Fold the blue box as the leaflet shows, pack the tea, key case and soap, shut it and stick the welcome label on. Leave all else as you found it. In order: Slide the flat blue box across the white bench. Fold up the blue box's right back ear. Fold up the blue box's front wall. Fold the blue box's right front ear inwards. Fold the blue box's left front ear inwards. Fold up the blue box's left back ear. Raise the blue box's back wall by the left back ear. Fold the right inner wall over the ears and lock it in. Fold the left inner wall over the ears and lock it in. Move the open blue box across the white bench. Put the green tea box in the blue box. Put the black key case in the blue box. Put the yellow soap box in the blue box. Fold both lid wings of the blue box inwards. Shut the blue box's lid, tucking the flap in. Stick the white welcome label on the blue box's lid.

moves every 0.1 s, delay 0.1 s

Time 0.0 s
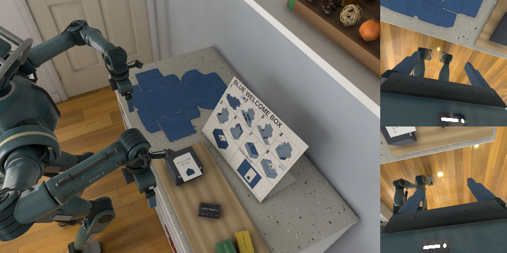C551 R467702354500600500548500412110e405658314 L436721463500600499548499412110e388679519

hold
B500502500
B501506499
B503512497
B504517496
B505523495
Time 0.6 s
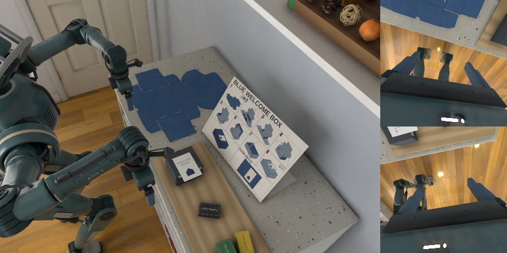C551 R466702357500600500548500412110e404658316 L435721465500600499547499412110e387679521

B506527495
B507531494
B507533493
B507535493
B508536493
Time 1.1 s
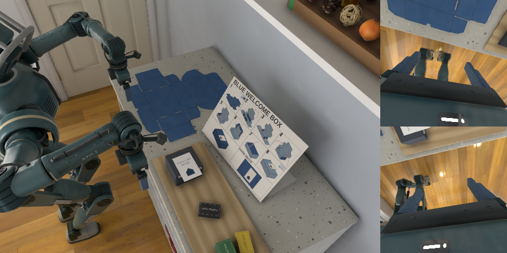C551 R460702370500600500546500411110e398658330 L432721479500600499545499411110e385679535

B508535493
B508534493
B507531493
B506528494
B505524495
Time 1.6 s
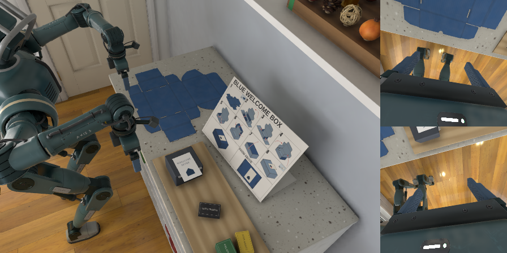C551 R453702386500600500543500410110e389658350 L428721496500600499543499410110e383679555

B504520496
B503514497
B502508498
hold
hold
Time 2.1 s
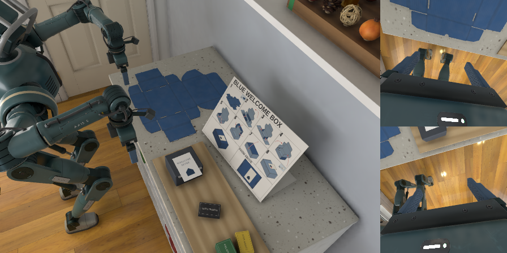C551 R451702392500600500542500409110e386658356 L427721502500600499542499409110e382679561

hold
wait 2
R500501500 L500501500
R500506500e500506500 L500506500e500506500
R500515500e500515500 L500515500e500515500
R500522500e500521500 L500522500e500521500
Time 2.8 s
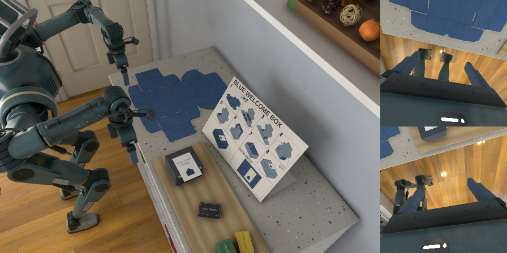C551 R451703391500600500542500409110e386659355 L427722502500600499542499409110e382680561

R500524500e500523499 L500524500e500523500
R500523500e500522499 L500523500e500522501
R500519500e500519500 L500519500e500520500
R500511500e500514502 L500511500e500514499
hold
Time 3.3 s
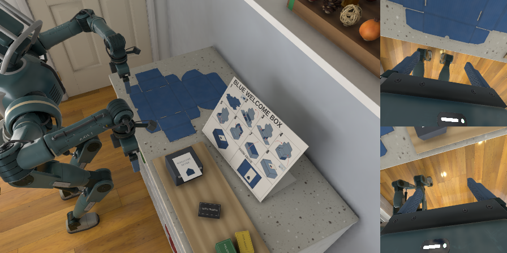C551 R451716392500600500542500409110e386672355 L427735502500600499542499409110e382693561

hold
hold
hold
hold
hold
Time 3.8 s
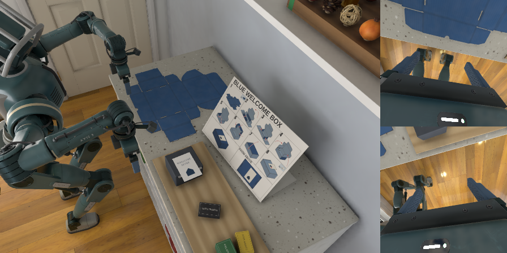C551 R451716392500600500542500409110e386672356 L427735502500600499542499409110e382693561

R500501499
R499502498501502500500
R498504497502503500500
R498506496503504501500e498511493
R497509496504505501500e498515491
R497511496505505501500e497516491
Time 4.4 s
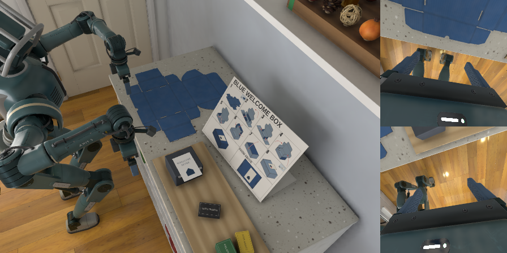C551 R450718390499600504537505407110e385676353 L427735502500600499542499409110e382693561

R497512497506505502500e498519491
R497514499506505502500e500522491
R497516501506506502500e501524491
R498517505506505503500e502525492
R499518509507504503500e508527495
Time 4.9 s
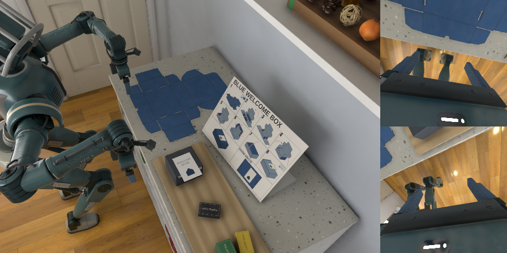C551 R448725389497599515528515405110e384686349 L427735502500600499542499409110e382693561

R500518514507503504500e509528496
R500516518506502504500e512527498
R501515522505501503500e516526501
R503513525505500503500e518524503
R503510528504499503500e521521505
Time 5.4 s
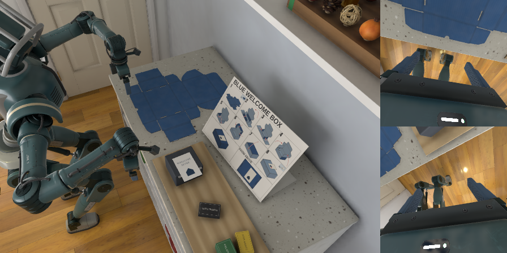C551 R449735400490596528522529407110e392703348 L427735502500600499542499409110e382693561

R503507531502498502500e523517508
R503504533500498502500e525514511
R503502533499497501500e526510513
R502499532498496500500e525504514 Le499498501
R501496530497496499500e524499515 Le499499501
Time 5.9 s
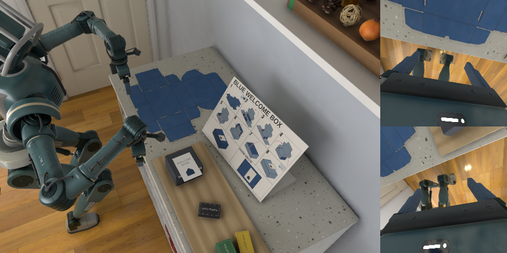C551 R450737417486595527526530408110e406709354 L427735502500600499542499409110e382692561

R502492528496496498500e523494516 Le499500500
R502492526495496497500e522491518
R501490525494496496500e520489517
R500490523494496496500e518486517
R500490520494496496500e515483516
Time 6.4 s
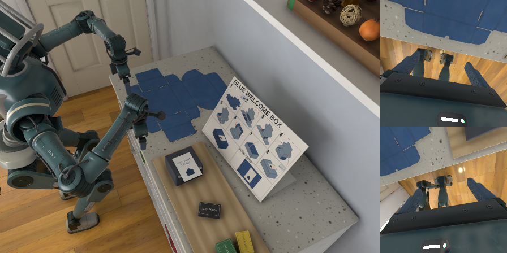C551 R450733430490598517534520408110e415706362 L427735502500600499542499409110e382692561

R501490517493497496500e513484515
R501490514493497496500e511482515
R500491512494497496500e508482513
R500492510495498496500e507486512
R500493507496498497500e505490509
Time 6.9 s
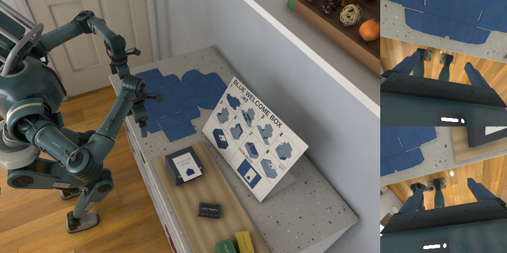C551 R451727438497600504540504408110e423695372 L427735502500600499542499409110e382692561

R500495505497498498500e503490507
R500496504498499498500
hold
hold
hold
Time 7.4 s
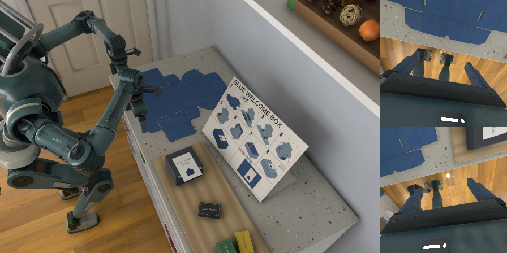C551 R451726440500600500542500409110e424692374 L427735502500600499542499409110e382692561

R518513514501500498460 L513509522501500498460
R537525528501500495460 L526518544502500496460
R545531535501500495460 L532523554502500495460
R544530535502500494460e518502531 L531522553503500494460
R544530534503500494460 L531521552503500494460
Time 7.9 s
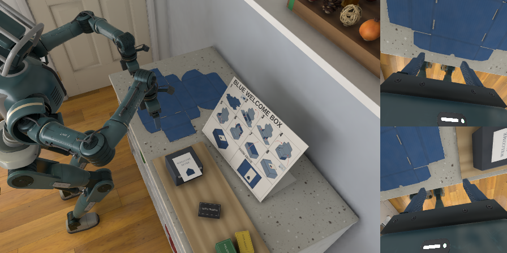C551 R468737454507600503541500409081e432693386 L439743523507600503542499409079e378698569

R545529534503499494460 L531522553503500495460
R545530534503499494460 L531522553503500495460
R544530534503500493460 L531521552503500494460
R544529534503500493460 L531521552502500494460
R543529533502500493460e509513544 L531522551502500494460
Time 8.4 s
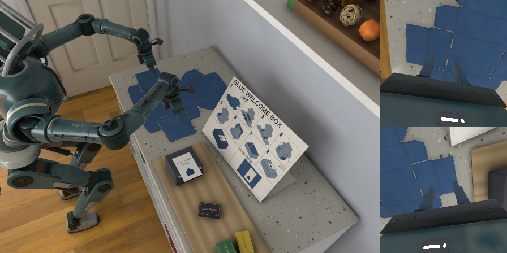C551 R491753472517598508542500409036e440700407 L455755552517598507542500409034e376705573

R540531531502500494464e506515545 L529524548503500495466
R534532526502500495500 L526525542503500495500
R522534516502500496500 L517530526
R510533507 L507532510
R503524501 L502524501
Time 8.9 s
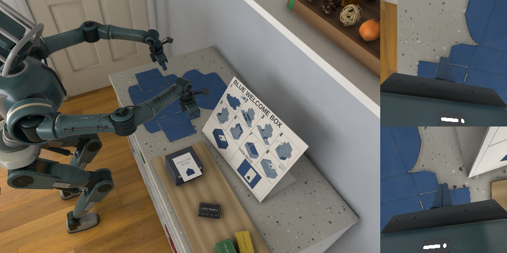C551 R506769483523597510542500409000e441708424 L466769570522597510542500409000e379711570

R500514500 L501514499
R500508500 L501508499500500499500
R500506500 L500506499
R500506500 L500505500
R499508500 L499506500
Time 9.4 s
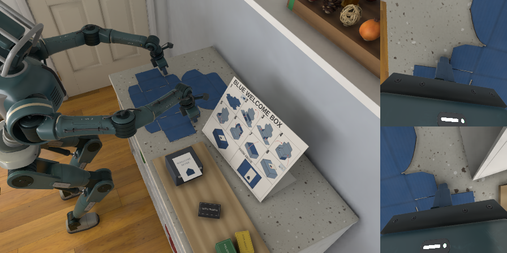C551 R506774483524597511542500409000e441712425 L466775570524597511542500409000e379715569

R491509501499500502500 L491506498499500502500
R481509502498500505500 L482507496498500505500
R472510503497499507500 L475507495498500507500
R468510503497499507500e501497495 L472507496497500507500
R464510503496499510500 L468507498496500509500
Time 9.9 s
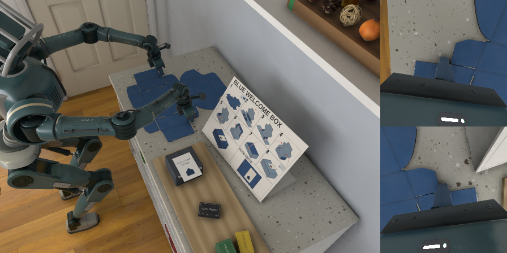C551 R499774484521597508541499409000e441710422 L458775568519598508542500409000e375715575

R460510503496500512500 L466507501496500510500
R461510504496500512500 L467508501496500510500
R463510504496499512500 L468507501496500510500
R466510504496499512500 L470507501497500510500
R470510503497500510500 L473507502497500509500
